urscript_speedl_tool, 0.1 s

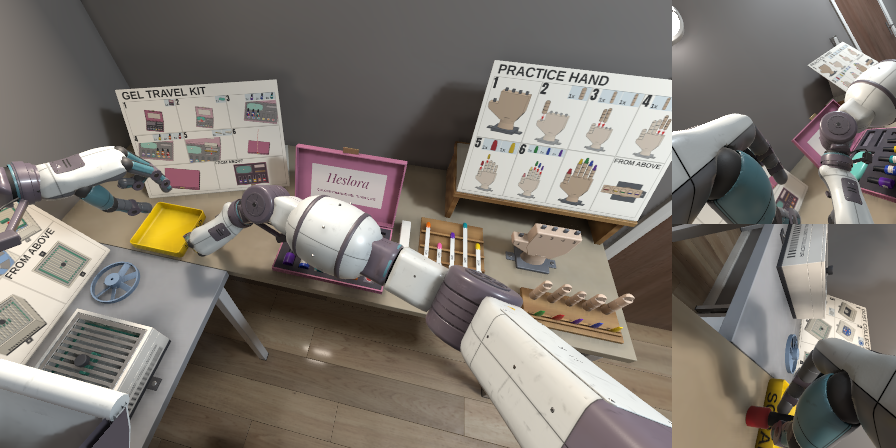R -344 687 463, -57 62 54, -69 0 -72, 0, tips 21 43 153, 24 73 154, 9 54 86. L -358 477 410, 31 91 29, -67 42 -61, 19, tips 21 -30 153, 23 -85 155, 8 -54 93. Base. Head 13 54. Camera 742, 0 81 58, 100 0 0

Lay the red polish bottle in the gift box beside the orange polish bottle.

speedl(in_tool([-0.094, -0.027, -0.116, 0.04, 0.25, 0.20]), a=5) # right
rq_move(254) # right
set_thumb([0.000, 0.000, 0.000]) # right
set_index([0.000, 0.000, 0.000]) # right
set_middle([0.000, 0.000, 0.000]) # right
speedl(in_tool([0.000, 0.000, 0.000, 0.00, 0.00, 0.00]), a=5) # left
rq_move(215) # left
set_thumb([0.000, 0.000, 0.000]) # left
set_index([0.000, 0.000, 0.000]) # left
set_middle([0.000, 0.000, 0.000]) # left
set_base([0.000, 0.000, 0.00])
set_head([0.00, 0.00])
